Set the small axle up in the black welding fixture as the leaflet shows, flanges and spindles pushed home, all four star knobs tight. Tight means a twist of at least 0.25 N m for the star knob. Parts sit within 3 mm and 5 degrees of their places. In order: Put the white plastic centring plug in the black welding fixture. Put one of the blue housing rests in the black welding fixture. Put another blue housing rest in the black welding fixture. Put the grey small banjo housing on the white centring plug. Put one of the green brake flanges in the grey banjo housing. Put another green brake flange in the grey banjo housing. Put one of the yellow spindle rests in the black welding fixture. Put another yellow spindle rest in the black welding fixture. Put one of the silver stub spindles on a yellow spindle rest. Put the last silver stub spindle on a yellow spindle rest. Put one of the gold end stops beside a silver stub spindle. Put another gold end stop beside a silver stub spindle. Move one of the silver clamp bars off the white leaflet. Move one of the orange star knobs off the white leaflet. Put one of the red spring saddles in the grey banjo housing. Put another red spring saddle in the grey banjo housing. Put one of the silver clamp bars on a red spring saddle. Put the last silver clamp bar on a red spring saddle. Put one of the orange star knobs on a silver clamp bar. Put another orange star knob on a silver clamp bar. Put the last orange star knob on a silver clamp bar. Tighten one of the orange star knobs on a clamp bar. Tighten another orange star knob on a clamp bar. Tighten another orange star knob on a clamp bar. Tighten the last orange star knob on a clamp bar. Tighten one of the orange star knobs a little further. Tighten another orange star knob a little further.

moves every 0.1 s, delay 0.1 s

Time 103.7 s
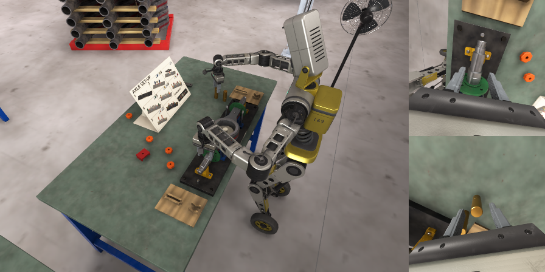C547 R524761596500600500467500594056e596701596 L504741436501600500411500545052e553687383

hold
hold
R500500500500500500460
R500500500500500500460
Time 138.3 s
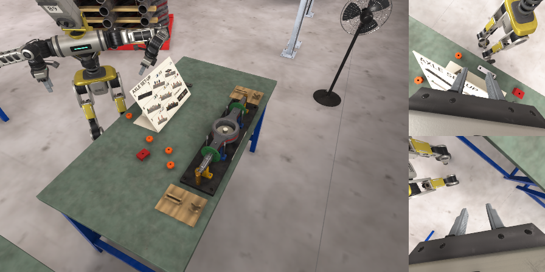C547 R297707521499600500537500407041e228672528 L412706565448585506511499599041e437678631

B528501532
B522501526
R499500501 L499500500 B517500520
B511500513
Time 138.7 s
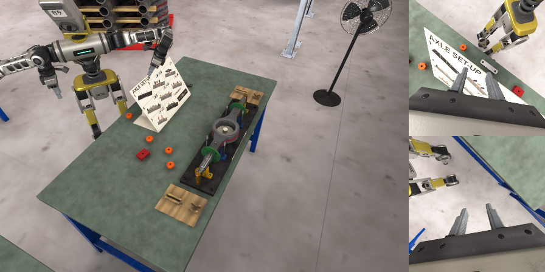C547 R313707509499600500547500412041e244672509 L423706564447585501501499600041e441678632

B506500506
L499499500 B502500504
B500500510
B500500520
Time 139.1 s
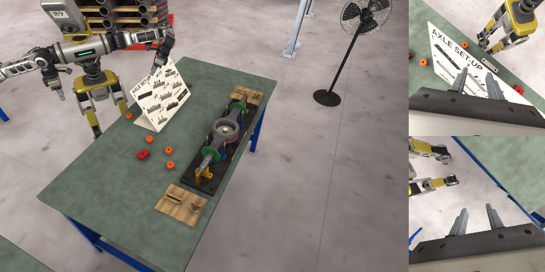C547 R317707507500600500549500413041e248672504 L425706564447585500498499600041e442678633

L501500501 B500500530
B501500540
B501500548
R501500500 B501500556
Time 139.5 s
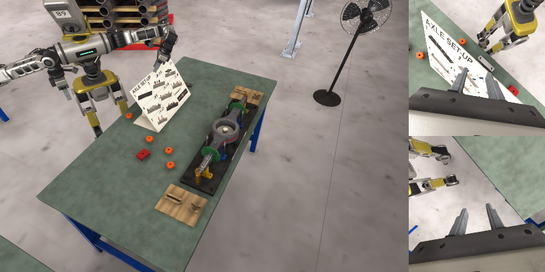C547 R326707507500600500556500417041e258672499 L429706574448585495489499599041e439678644

L500500501 B501500562
B501500568
B501500573
B501500576
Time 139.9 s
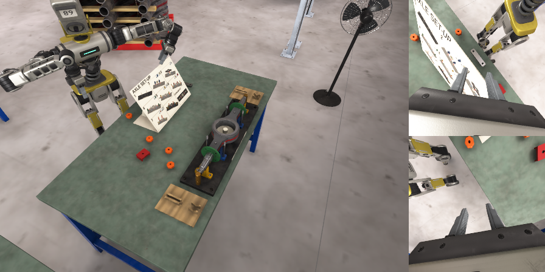C547 R346707511500600500571500430041e280672490 L434706596450585485471499596041e431678667

B501500578
B501500578
L500500501 B501500578
B501500576
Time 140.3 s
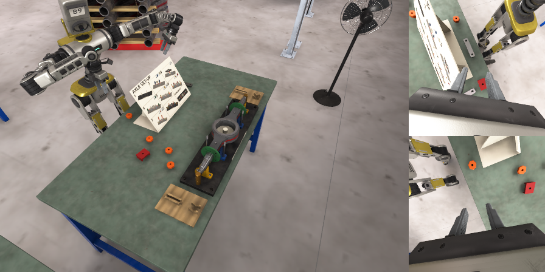C547 R369707521500600500586500448041e310672486 L435706625455585474449500586041e415678693

L500500500 B501500573
B501500569
B501500563
B501500557
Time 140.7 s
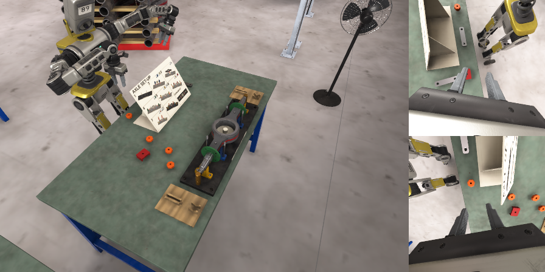C547 R388707536500600500595500469041e339672488 L429706652462585464431500572041e394678713

B501500549
B500500541
L501500499 B500500531
B500500522
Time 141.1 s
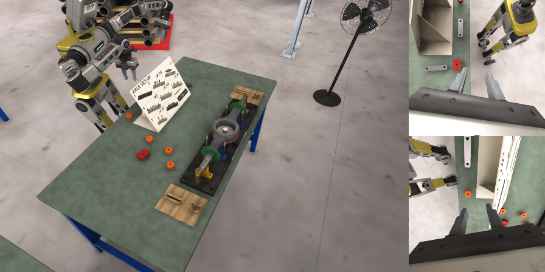C547 R399707548500600500599500484041e358672493 L421706669468585458421500561041e377678724

R500500499 B500500512
L500500499
R499500499 L500500499
hold
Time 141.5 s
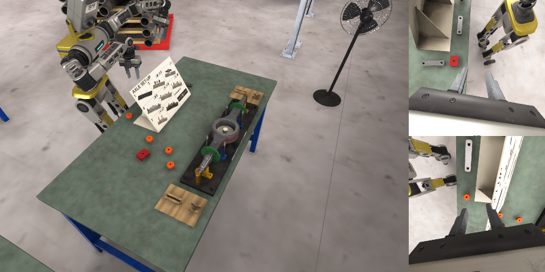C547 R401707552500600499599500489041e363672495 L419706673470585457418499557041e372678727

hold
hold
L498507491501500499519
L496514480503499498500
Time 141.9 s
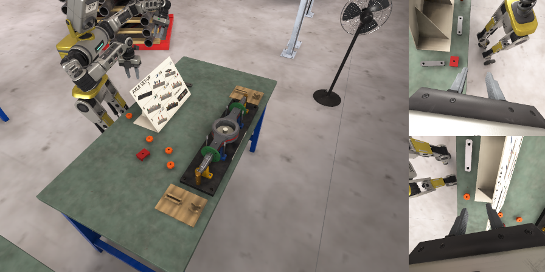C547 R401707551500600500599500488041e362672494 L419706672470585457418500557041e373678727

L494522470505498498500
L493528463507498497500
L493531459507498496500
L493531458507498496500
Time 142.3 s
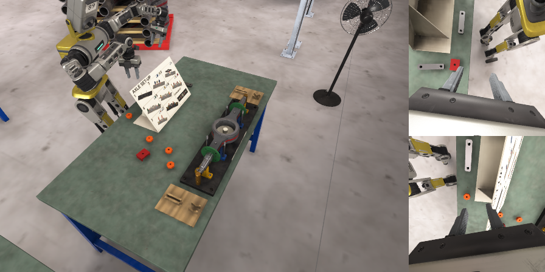C547 R401707551500600500599500488041e362672494 L416717658474590465417498555060e376678725

L492530458507498496500e521497483
L492530458506498496500e523495479
L493530458506497495500
L493531458507497495500
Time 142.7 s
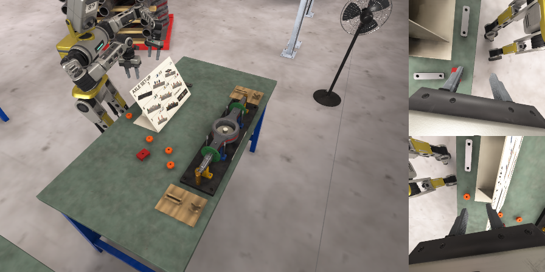C547 R401707551500600500599500488041e362672494 L413730640480594474415497552060e385677717

L492531458507498496500
L492530458506498496500
L493530458506497495500e526500455
L493530458506497495500
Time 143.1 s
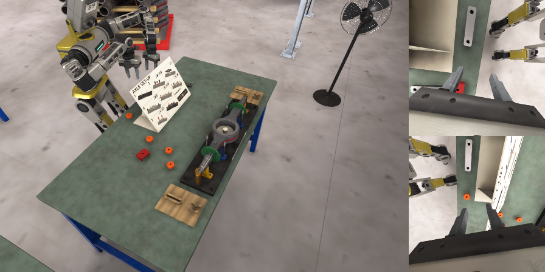C547 R401707552500600499599500488041e362672494 L409746619488598485413497548060e401678696

L493530458506498495500
L493530459506498495500
L493530459506497495500
L493529460506497495500
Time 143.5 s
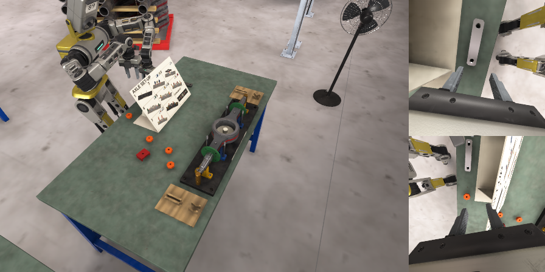C547 R401707551500600499599500488041e362672494 L406758602495600493411499546060e407680678

L494523467505498496500
L496516477504499497500
L499508489
L500502497
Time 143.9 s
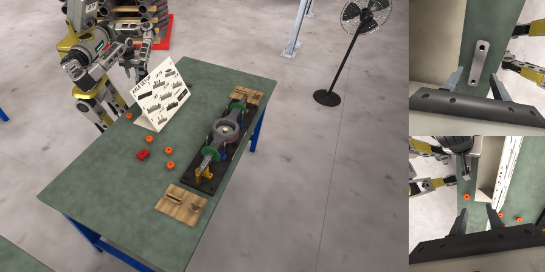C547 R401707551500600500599500488041e362672494 L404767589500600500410500543060e409685658

hold
L500500500
L500501500
L500506501
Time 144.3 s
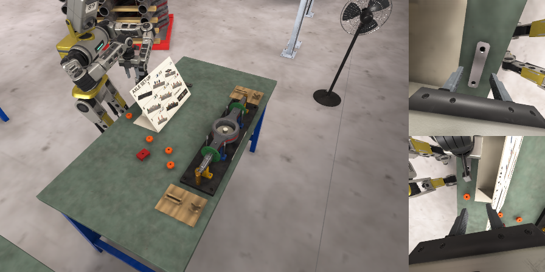C547 R401707551500600500599500488041e362672494 L404767589500600500410500543060e409686657

L500512501
L499517501500501500500
L499520501e500507495
Re500502499 L500516500e499506496
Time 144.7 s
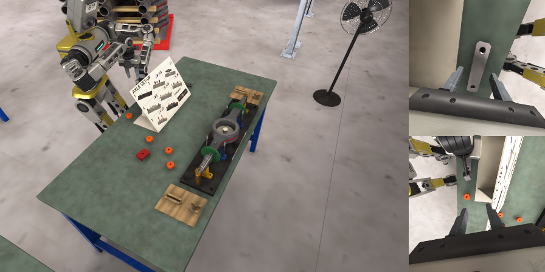C547 R401707551500600500599500488041e362672494 L404773590500600500410500544060e409689656

L500511500
L500506500
hold
hold
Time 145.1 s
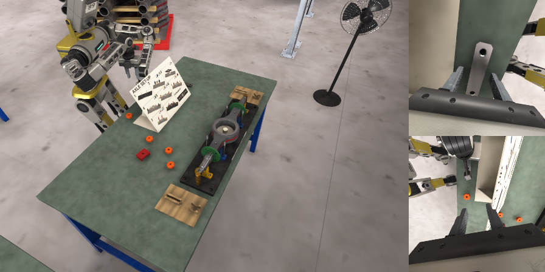C547 R401707551500600500599500488041e362672494 L404777590500600500410500544060e409691655

L500500500500500500460
L500500500500500500460
L500500500500500500460
L500500500500500500471
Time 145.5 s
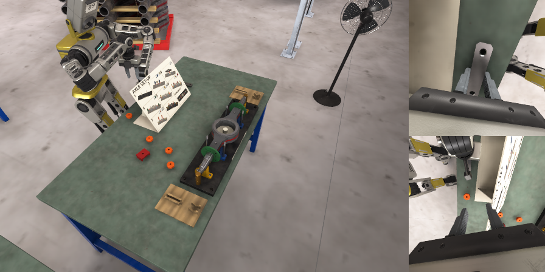C547 R401707551500600500599500488041e362672494 L404777590500600500410500544030e409691655

hold
hold
L500490500
L500479502500497500500
L500469511500481500500
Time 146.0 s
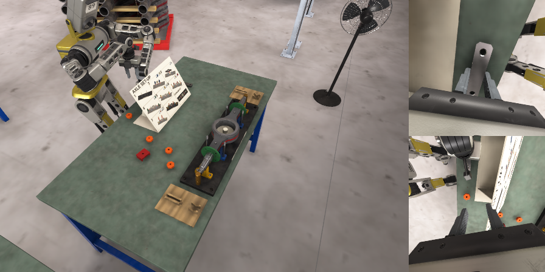C547 R401707551500600500599500488041e362672494 L404774590500600500410500544030e409690655

L498463523500464500500
L497463532500457500500
L496466535500455500500
L497468537500455500500e492474539
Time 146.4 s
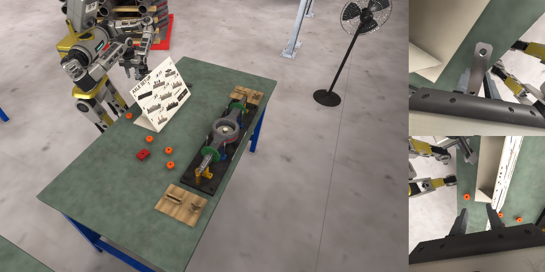C547 R401707551500600500599500488041e362672494 L403758603500600500401500483030e408678671

L497469538500455500500
L496469538500454500500
L496468538500455500500
L497469537501455501500
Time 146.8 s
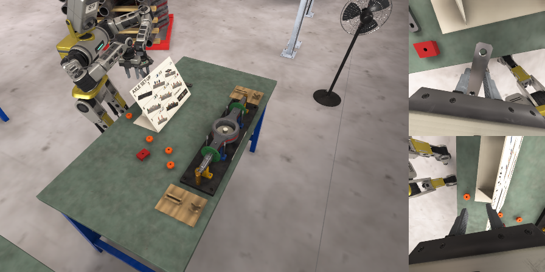C547 R401707551500600500599500488041e363673494 L401746617501600499429500430030e404671684

L497471536501457501500
L497476529500465500500e480488529
L498482521500475500500e484490521
L499490511500487501500e491495510
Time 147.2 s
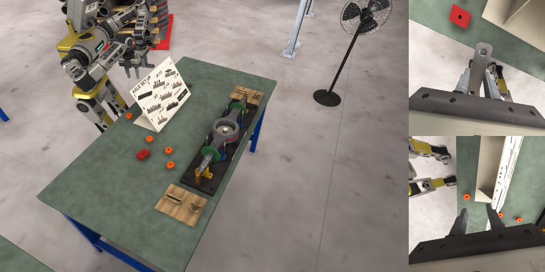C547 R401707552500600500599500488041e362673494 L400735631501600500479500402030e395665701

L500497503500496500500
hold
hold
hold
B500500497
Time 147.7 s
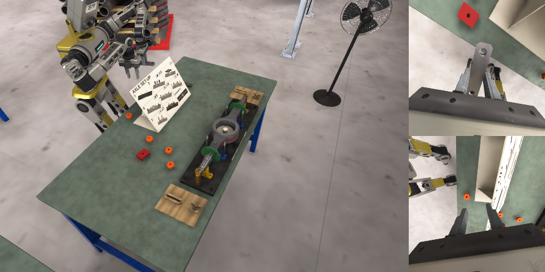C547 R401707551500600500599500488041e362673494 L400733633500600500487500401030e392664704

B500500491
B500500485
B500500479
B501500473
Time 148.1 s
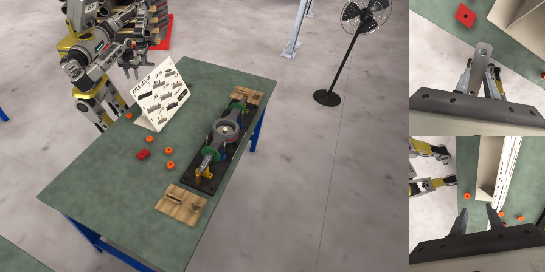C547 R400707549500600500599500486041e360672493 L400733631500600500484500401030e395664702

B501500467
R500500499 B501500462
R499500499 B501500457
B501500452
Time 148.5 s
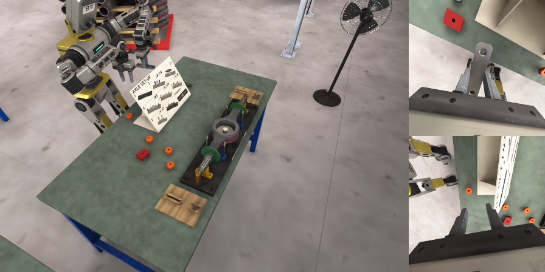C547 R394707541500600500597500476041e348673489 L402733622500600500474500403030e404664693

B500500447
L500499499 B500500442
B501500437
B502500433
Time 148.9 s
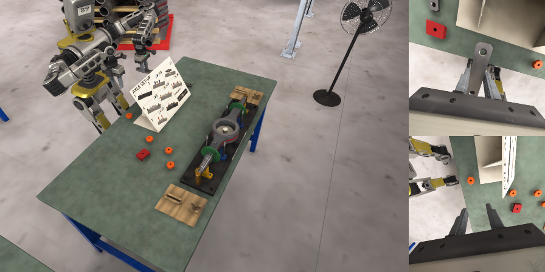C547 R382707529500600500592500461041e328673485 L403733608500600500459500409030e416664678

B502500430
R499500500 B501500427
B501500425
B501500422
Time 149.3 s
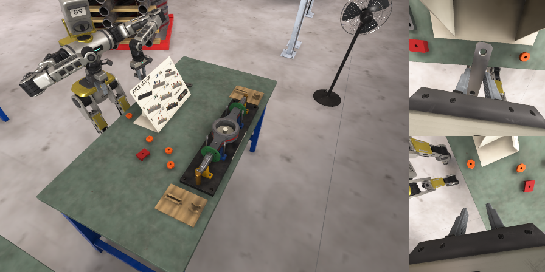C547 R363707517500600500582500442041e302673485 L402734589500600500440500420030e429664654

B501500420
B501500418
B502500417
B502499416
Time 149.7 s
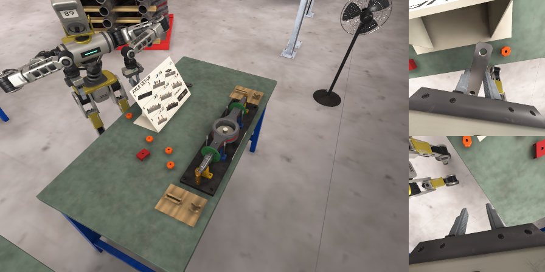C547 R339707507500600500565500424041e272673492 L394734568500600500423500437030e437664625

B501499416
L499498500 B501500417
B501500417
B502500418
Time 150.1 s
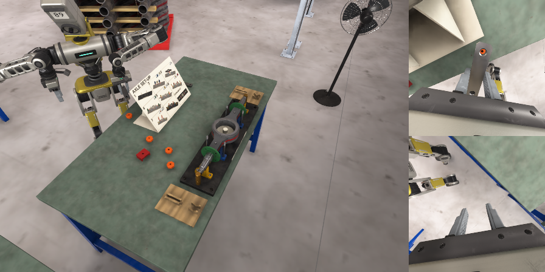C547 R312707504500600500543500410041e244673507 L381733549500600500409500459030e437664592

B502500420
L500499500 B501500422
B501500424
B501500427
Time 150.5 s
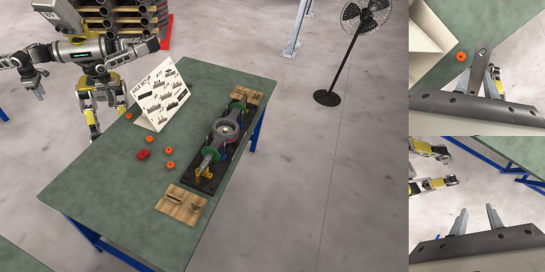C547 R287707508500600500520500402041e221673527 L364733534500600500402500482030e429663562

B501500431
B501500434
B501500438
B501500442
